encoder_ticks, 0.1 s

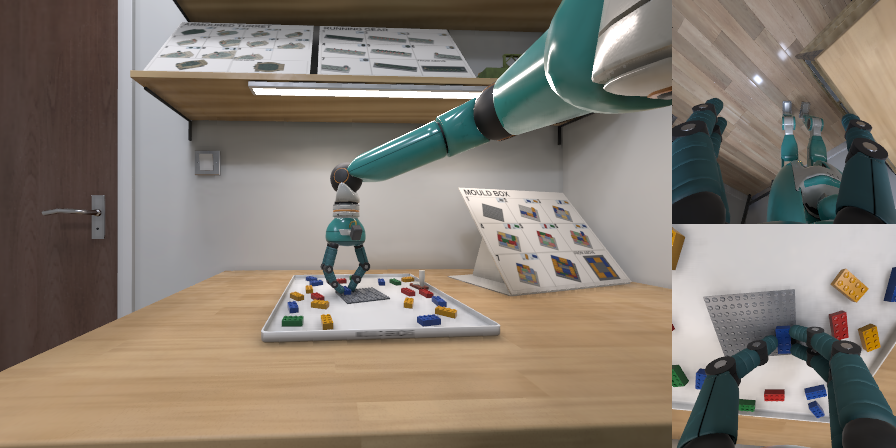R joints 121 97 -108 98 105 -72 -39, 487 -433 27, -1 2 -100, 49 87 2, 12, tips 0 -15 146, 12 14 147, -12 15 146. L joints 138 69 -84 103 -63 95 -26, 470 156 219, 0 0 -100, 0 -100 0, 126, tips 0 75 145, 12 -74 147, -12 -74 147. Torso joints 383. Base. Head -46 0. Camera 158 -65 160, 70 -72 0, -72 -70 0
3430,3147,822,3166,3248,1233,1608,12,0,-15,146,12,14,147,-12,15,146,3617,2838,1087,3224,1329,3131,1754,126,0,75,145,12,-74,147,-12,-74,147,383,0,0,2048,1526,2047

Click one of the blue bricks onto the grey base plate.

3430,3145,824,3164,3248,1232,1610,0,0,-11,144,12,10,146,-12,12,145,3617,2838,1087,3224,1329,3131,1754,126,0,75,145,12,-74,147,-12,-74,147,383,0,0,2048,1528,2047
